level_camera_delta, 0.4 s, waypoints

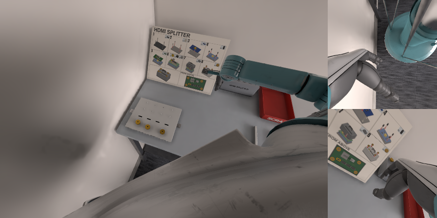R 277 503 467, 1 100 0, 49 -1 87, 21, tips 15 22 124, 16 72 125, 7 43 74. L -208 837 -229, 31 70 -64, 28 -71 -65, 96, tips 15 12 123, 21 -106 124, 4 -106 125. Base. Head -26 57. Camera 1481, 0 84 54, 100 0 0

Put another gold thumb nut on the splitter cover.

R387512401500483500499t500500500i500500500m500500499 L500500500 B500500500 E501500
